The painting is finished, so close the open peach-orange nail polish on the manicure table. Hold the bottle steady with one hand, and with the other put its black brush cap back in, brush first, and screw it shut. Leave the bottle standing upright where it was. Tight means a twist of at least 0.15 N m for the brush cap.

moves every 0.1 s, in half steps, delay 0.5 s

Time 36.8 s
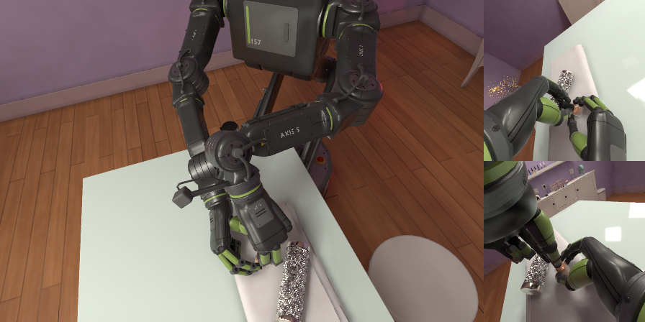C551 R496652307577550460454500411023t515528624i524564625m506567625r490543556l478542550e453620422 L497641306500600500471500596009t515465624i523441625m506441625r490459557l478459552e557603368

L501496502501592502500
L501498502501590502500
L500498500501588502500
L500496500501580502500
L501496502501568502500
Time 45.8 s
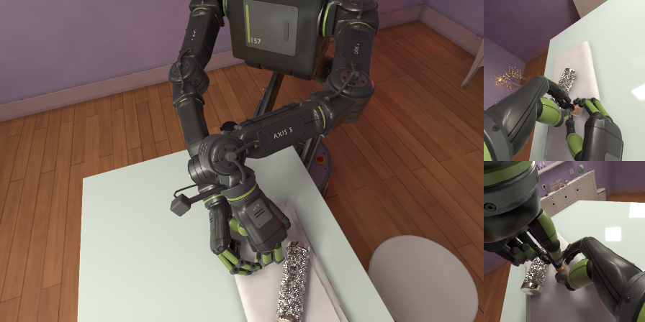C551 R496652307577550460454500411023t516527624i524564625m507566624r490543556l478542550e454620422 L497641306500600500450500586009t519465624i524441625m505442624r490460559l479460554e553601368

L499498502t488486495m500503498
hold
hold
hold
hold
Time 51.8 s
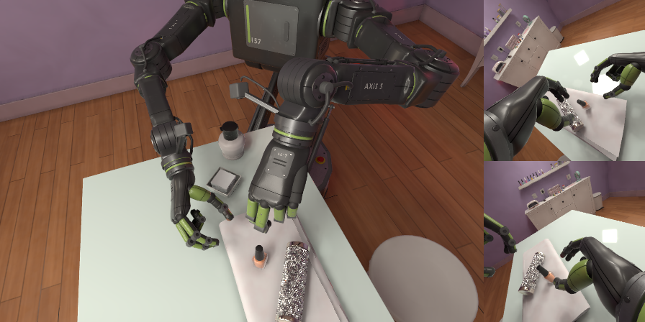C551 R478637316577550460454500411047t515516624i524577625m507577625r490541566l479539559e428612430 L501614314500600500545501590034t515478624i524428625m506429625r490460566l479460559e578591368

hold
hold
hold
hold
hold
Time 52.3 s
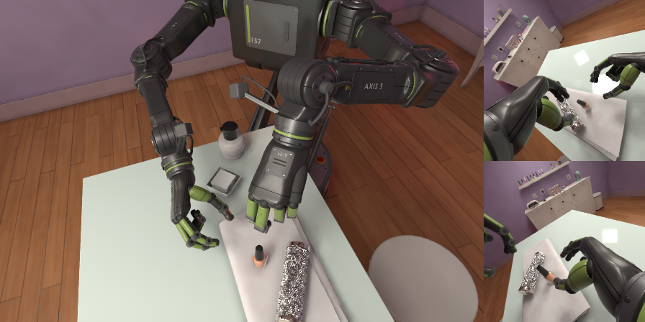C551 R478637316577550460454500411047t515516624i524577625m507577625r490541566l479539559e428612430 L501614314500600500545501590034t515478624i524428625m506429625r490460566l479460559e578591368

hold
hold
hold
hold
hold
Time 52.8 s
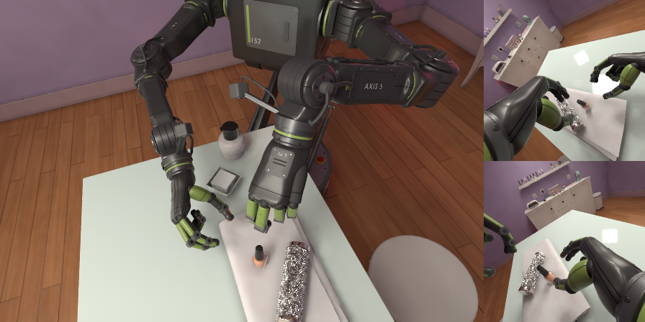C551 R478636316577550460454500411047t515516624i524577625m507577625r490541566l479539559e428612430 L501614314500600500545501590034t515478624i524428625m506429625r490460566l479460559e578591368

hold
hold
hold
hold
hold
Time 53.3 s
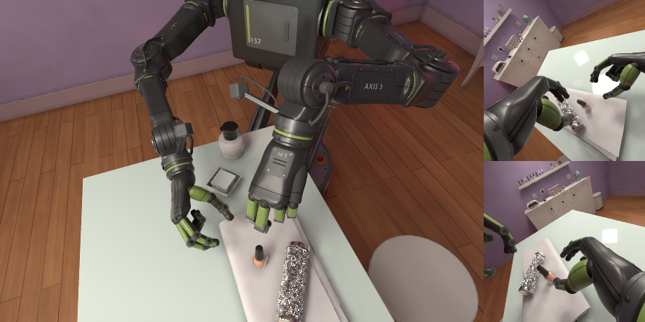C551 R478636316577550460454500411047t515516624i524577625m507577625r490541566l479539559e428612430 L501614314500600500545501590034t515478624i524428625m506429625r490460566l479460559e578591368

done
